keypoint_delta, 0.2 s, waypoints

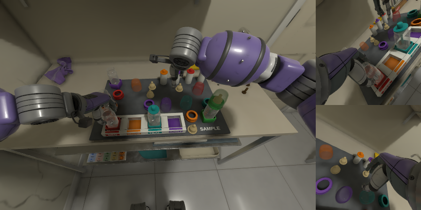R 70 340 392, 1 100 0, 16 0 99, 42, tips 15 18 124, 24 75 125, 6 75 125, -10 40 66. L -191 383 242, 0 100 1, -29 1 -96, 44, tips 15 -17 124, 24 -75 126, 6 -76 125, -10 -43 55. Base. Head -3 53. Camera 489, 0 80 61, 100 0 0

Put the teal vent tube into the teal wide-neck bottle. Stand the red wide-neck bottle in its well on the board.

R515515524489500503511500497t500500500i500500500m500500500r500500500 L500500500504500515496500485t501483497i499508499m500508498r500500500 B500500500
